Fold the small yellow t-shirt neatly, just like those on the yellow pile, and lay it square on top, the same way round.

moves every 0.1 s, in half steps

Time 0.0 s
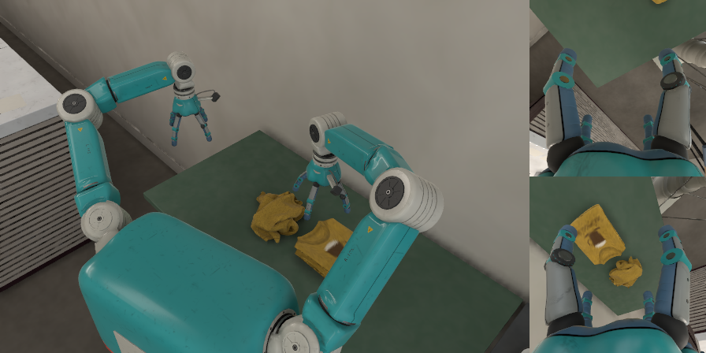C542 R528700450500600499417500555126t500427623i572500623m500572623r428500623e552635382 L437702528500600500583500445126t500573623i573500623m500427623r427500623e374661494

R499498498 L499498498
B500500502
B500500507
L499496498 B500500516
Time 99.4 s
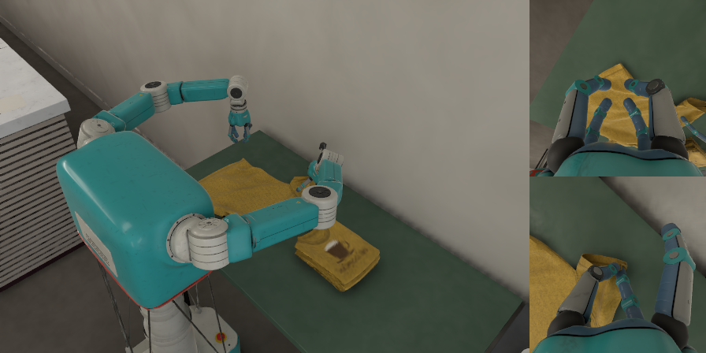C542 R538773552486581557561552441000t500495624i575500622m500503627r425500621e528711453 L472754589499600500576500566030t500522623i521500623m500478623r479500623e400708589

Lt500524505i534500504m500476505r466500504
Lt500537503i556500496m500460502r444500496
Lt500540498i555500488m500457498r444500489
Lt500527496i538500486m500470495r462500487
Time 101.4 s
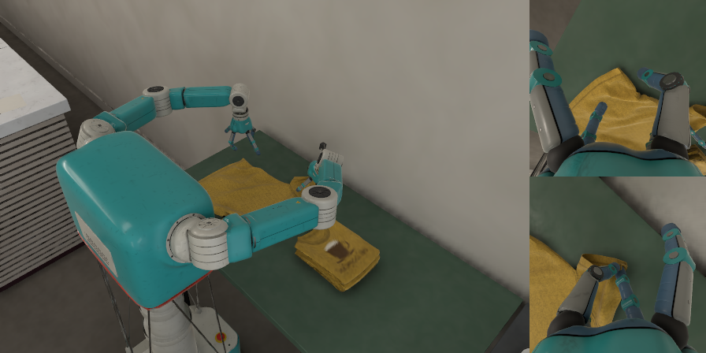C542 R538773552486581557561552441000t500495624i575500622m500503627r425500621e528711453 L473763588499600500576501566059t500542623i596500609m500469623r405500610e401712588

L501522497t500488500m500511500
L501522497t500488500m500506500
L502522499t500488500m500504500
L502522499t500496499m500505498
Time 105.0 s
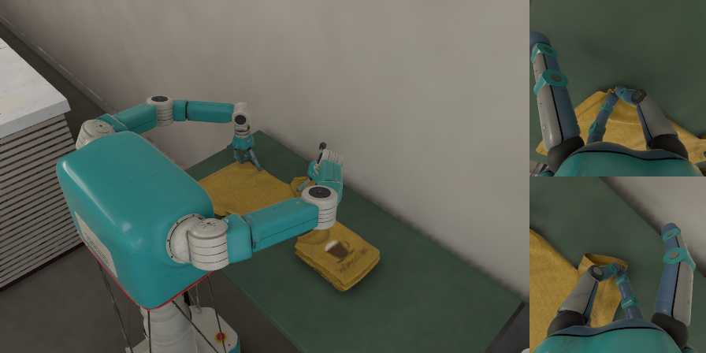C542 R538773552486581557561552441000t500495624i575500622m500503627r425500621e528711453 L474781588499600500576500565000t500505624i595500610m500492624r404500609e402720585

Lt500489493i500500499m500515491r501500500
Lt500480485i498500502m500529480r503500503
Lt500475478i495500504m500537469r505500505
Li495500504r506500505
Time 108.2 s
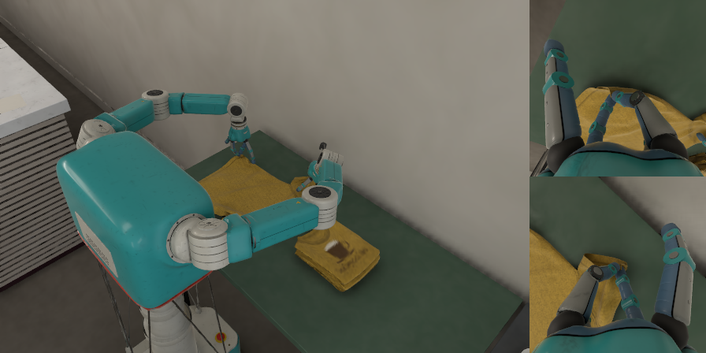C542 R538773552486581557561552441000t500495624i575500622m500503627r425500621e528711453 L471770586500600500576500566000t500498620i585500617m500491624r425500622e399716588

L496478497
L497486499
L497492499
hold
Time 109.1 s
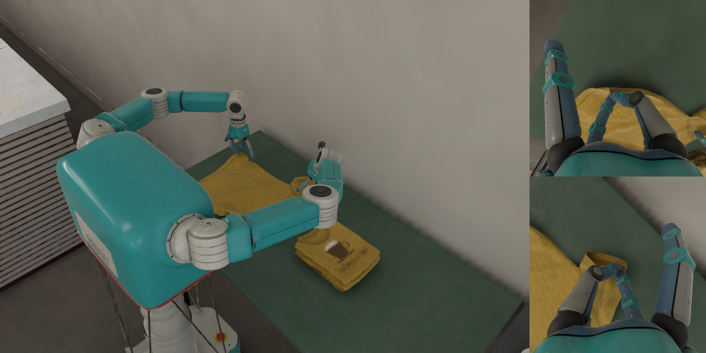C542 R537772551486582556564550442000t500495624i575500622m500503627r425500621e529709453 L471768586499600500576500566000t500498620i585500617m500491624r425500622e398714588

R492478493499490494500 L499500498
R491478491498490492500 L497500499
R487476489497488490500 L497502499
R485472490497486490500
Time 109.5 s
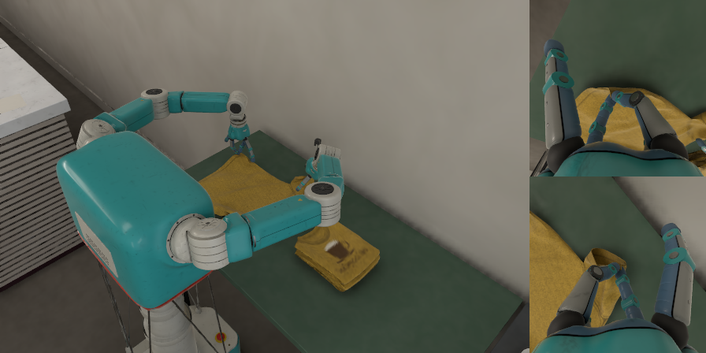C542 R535768549487583554572545447000t500495624i575500622m500503627r425500621e530705451 L471768586499600500576500565000t500498620i585500617m500491624r425500622e398715588

R485472488496486488500 L500500500
R483472484496484488500 L500502500
R480472483496482488500
R480474483495482487500 L497500499
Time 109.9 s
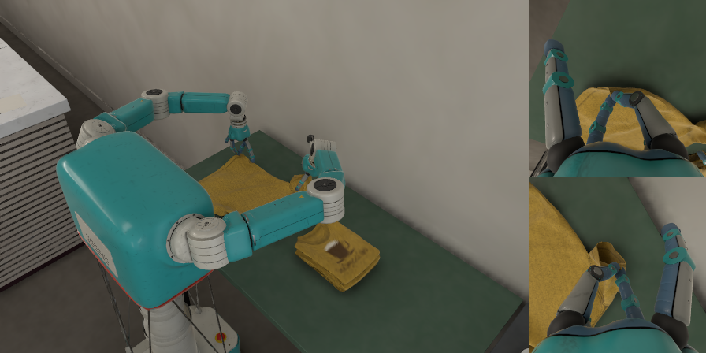C542 R532762546488586550581537455000t500495624i575500622m500503627r425500621e532700449 L471769586499600500576500566000t500498620i585500617m500491624r425500622e399715588

R477476483496482484500e503464492 L496500497501500497500
R477480478496480484500
R473476478497478486500 L496498497503500496500
R469478476494478485500 L494498497
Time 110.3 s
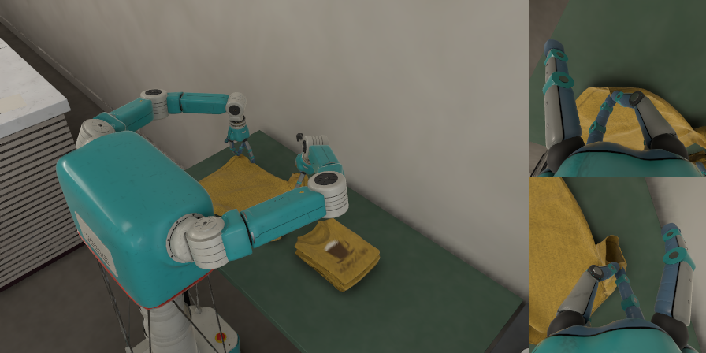C542 R527758542491588546591526467000t500494624i575500622m500503626r425500621e532693447 L470770586501600501576498566000t500498620i585500617m500491624r425500622e397715589

R468480474493478483500 L493496495503500496500
R467480472495476482500 L492496493503500496500
R464482471495476482500 L489498492503500496500
R464486471493476483500 L490498494504500498500
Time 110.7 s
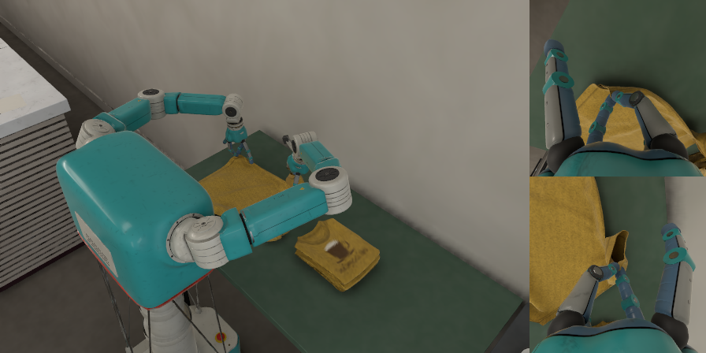C542 R521755537495591542597514481000t500494624i575500622m500503627r425500621e533686444 L469770585503600503576496565000t500497620i585500617m500491624r425500622e395716590

R465490473493476483500 L490498494504500495500
R465496473495474482500 L489498492504500495500
R465498473496474484500 L489498492504500495500
R467502472494474485500 L489498492504500495500
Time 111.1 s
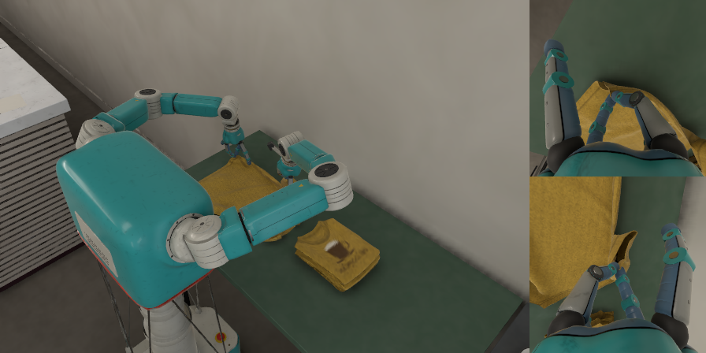C542 R513754530500593537600499502000t500494624i575500622m500503626r425500621e532682443 L467770584507600506575491565000t500497620i585500617m500491624r425500622e391716591

R468504474494474485500 L489500492504500495500
R468504474494474485500 L489502492503500494500
R468506474494474485500 L489500492503500494500
R468508474494474485500e494486505 L489498492504500495500
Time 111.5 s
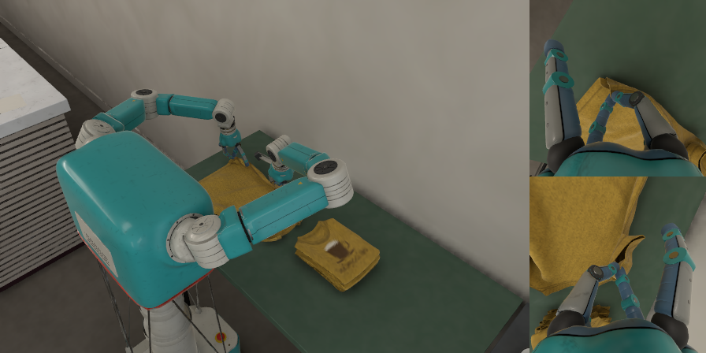C542 R506755524504594534597488522000t500494624i575500622m500503626r425500621e532680443 L465771582511599509575486565000t500497620i585500617m500491624r425500622e388717592

R468510474495476487500e493488508 L489502492506500495500
R471512475493476488500 L488504490506500495500
R472516476493476488500 L489502492504500495500
R470518477493478488500 L491504491503500494500
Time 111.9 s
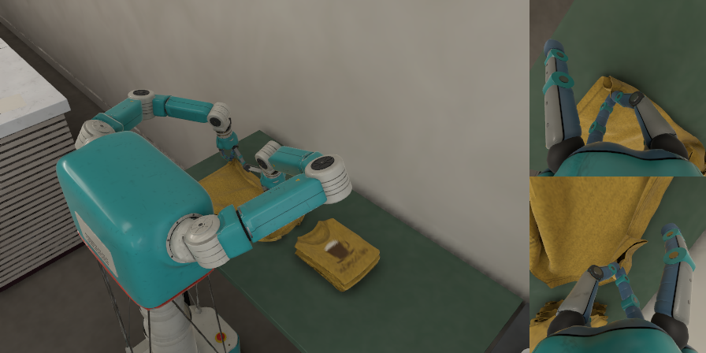C542 R500759518507595531589480540000t500494624i575500622m500503627r425500621e531678445 L463772581515598513574480564000t500497620i585500617m500491625r425500622e385718592

R471522479493478490500 L489506492505500493500
R474524480494478492500 L489506492506500495500
R475524479495480491500 L491506491504500495500
R478522480495482491500 L492506493503500494500
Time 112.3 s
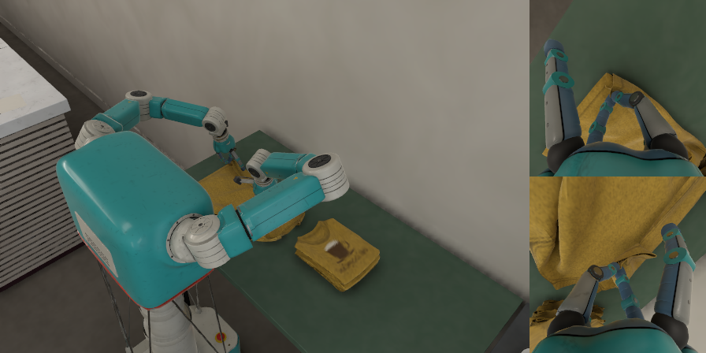C542 R495764514510596528580476555000t500494624i575500622m500503627r425500621e529680448 L461773579519597517573475563000t500497620i585500617m500491625r425500622e382719592

R479522482495484491500 L490506494504500495500
R478522484494486492500 L492506493504500495500
R480522483495488494500 L494506492504500495500
R484520486495488494500 L493504495504500495500
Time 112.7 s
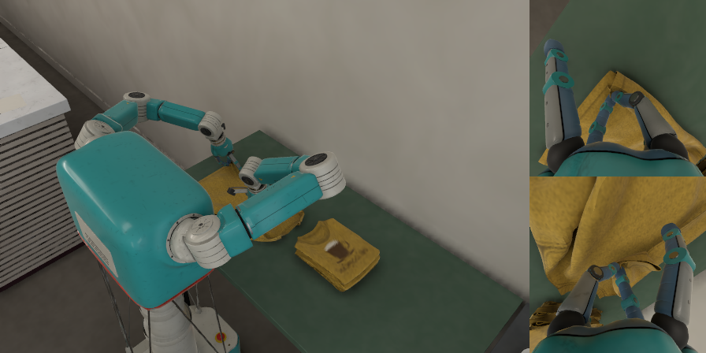C542 R491769511512596525573474564000t500494624i575500622m500503627r425500621e528682452 L460775578522596519572471563000t500497620i585500617m500491625r425500622e380721592

R486518487495490496500 L494504497504500495500
R488514490497492495500 L493504495503500496500
R489512492497492495500 L495502496
R492510493498494496500 L496500497501500497500
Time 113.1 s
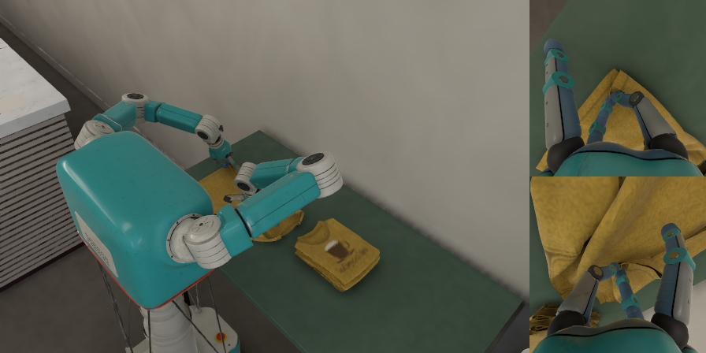C542 R488774508514596523566473570000t500494624i575500622m500503627r425500621e527684455 L458777577525594522571467562000t500497620i585500617m500491625r425500622e378721592

R495504496
L499498498
hold
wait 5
R498498496500498500500t500526480i501500500m500459466r499500500 L496498497502500499500t500483486m500536469r499500500
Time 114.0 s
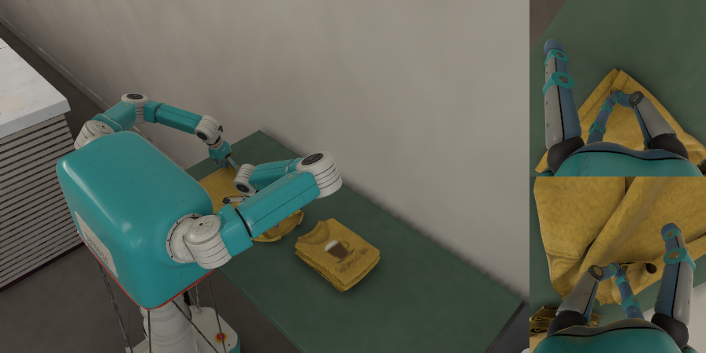C542 R488775508514596523565473571000t500495624i575500622m500503627r425500621e527684455 L458777577526594522571466562000t500497620i585500617m500491625r425500622e378722592

R497500495t500515488i507500497m500474481r493500497 Lt500494493i503500498m500524481r493500496
R498500492500498500500t500497497i514500492m500497493r487500493 L496500497502500499500t500512501i508500494m500503494r487500493
R498502492500498500500t500487499i512500493m500516498r485500491 L495500496t500519503i507500495m500490498r481500488
R498500492499498498500t500486500i511500493m500517496r487500491 L495500496501500497500t500522504m500488500r485500489
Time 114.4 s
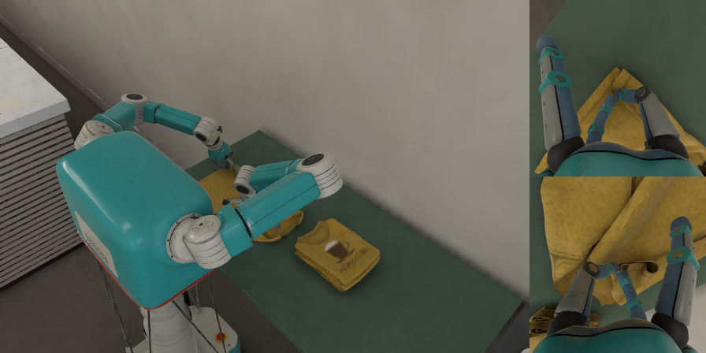C542 R487775506514596523564473572002t500490622i586500616m500505624r413500616e527684455 L458777577526594523571465561003t500507620i591500613m500491621r413500616e377722592

R498500492499498498500t500487501i510500492m500518497r490500493 L495498496503500496500t500516503i504500497m500488502r492500494
R498500492t500496500m500509499 L495498496t500506501i504500496m500494501r496500497
R499500494500498500500m500503501 L496498497t500500501m500499500
Rt500502500i502500498m500499501 L497498499t500498500i503500497
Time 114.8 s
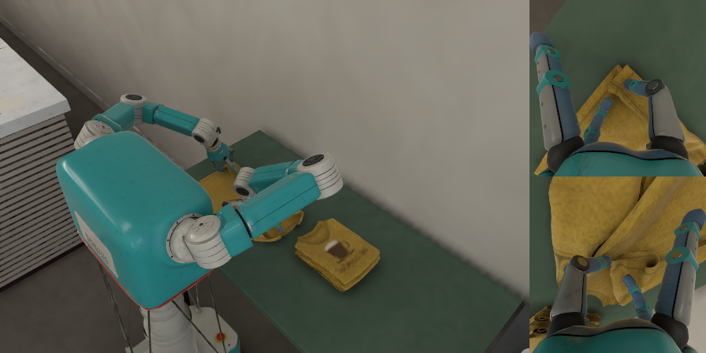C542 R487776505514596523563473573028t500479623i593500611m500520622r405500609e527685454 L457778576528593524570463561028t500521623i593500611m500480623r404500609e376723592

R499496498i502500498e498492501 L497496499
R496488497i502500498m500499500 L496490497r499500499
R494480497498502501500i502500498 L498480496499500503500
R493468495496504502500i502500498 L495468496497500504500
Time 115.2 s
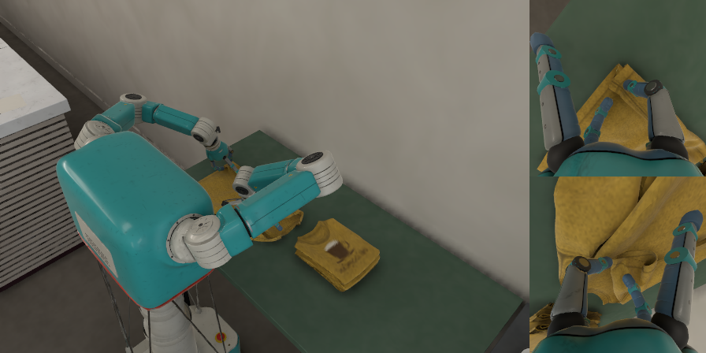C542 R487774505514596523563473573025t500481623i592500612m500519623r405500610e527682455 L456777576528593524570464561025t500519623i593500612m500481623r405500609e376722593

R495458494496504505500i502500498 L495460494496500505500
R492452493496504505500 L493452495494500505500
R489450492496504505500 L495450494495500507500
R490452494495504503500i504500497 L495452494495500507500
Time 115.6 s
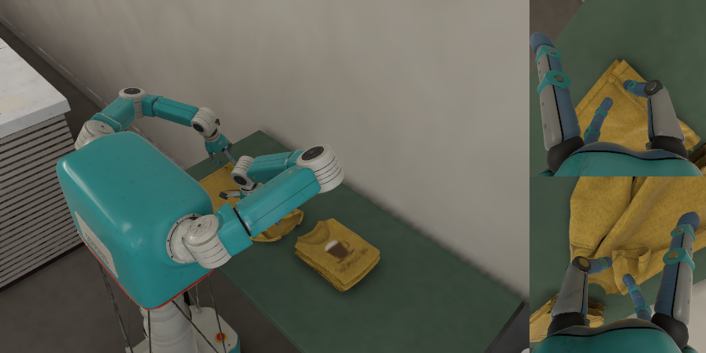C542 R485764503512597519566478572025t500481623i590500614m500519623r405500610e526676452 L455767575523595520572469562025t500519623i593500611m500481623r405500609e377716594

R493456495495504503500 L493458495495500507500
R493464495495504503500 L494466497496500505500
R495474496i503500497 L496476497497500504500
R496486497499502503500i503500497 L499484498
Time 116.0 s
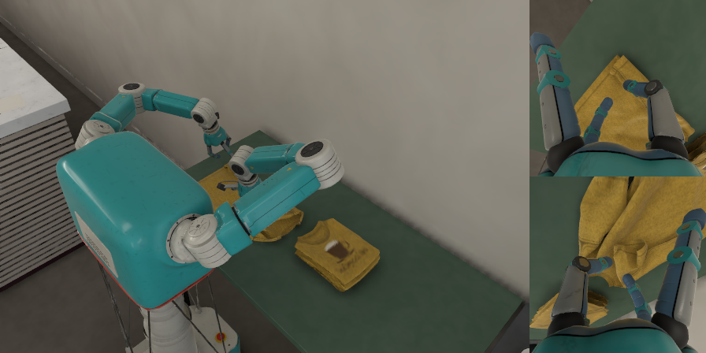C542 R484757502511598515568482571025t500481623i593500611m500519623r405500610e526671450 L454760574519597517573474563025t500519623i593500611m500481623r405500609e378712594

Ri503500497
R499498498500500500500
hold
Rt500496500m500503500 Lt500503500m500497500
R497498499500502500500 L496498497
